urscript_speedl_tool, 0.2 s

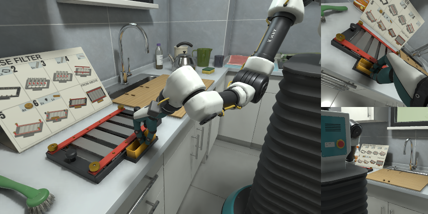R -51 322 450, -5 100 3, -84 -6 53, 0, tips 15 42 124, 24 54 126, 7 56 124, -10 43 56, -22 42 51. Base. Camera 359, -1 43 91, 100 2 0

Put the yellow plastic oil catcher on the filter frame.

speedl(in_tool([0.000, 0.000, 0.000, 0.00, 0.00, 0.00]), a=5)
rq_move(254)
set_thumb([0.000, 0.000, 0.000])
set_index([0.006, 0.005, 0.002])
set_middle([0.000, -0.006, -0.005])
set_ring([0.000, 0.000, 0.000])
set_little([0.000, 0.000, 0.000])
set_base([0.000, 0.000, 0.00])
